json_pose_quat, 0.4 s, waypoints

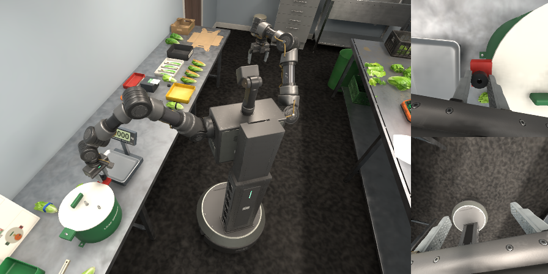R 565 -285 362, 0 0 -100, 0 -100 0, 110. L -20 754 176, 0 0 -100, -72 70 0, 29. Base. Camera -753 446 1146, 66 -19 -73, -26 -97 2
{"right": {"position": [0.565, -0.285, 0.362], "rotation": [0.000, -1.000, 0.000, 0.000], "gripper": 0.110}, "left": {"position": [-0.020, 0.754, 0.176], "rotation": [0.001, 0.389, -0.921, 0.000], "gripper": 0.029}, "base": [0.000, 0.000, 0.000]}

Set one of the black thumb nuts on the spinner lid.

{"left": {"position": [-0.020, 0.754, 0.174], "rotation": [0.001, 0.210, -0.978, 0.001], "gripper": 0.000}}
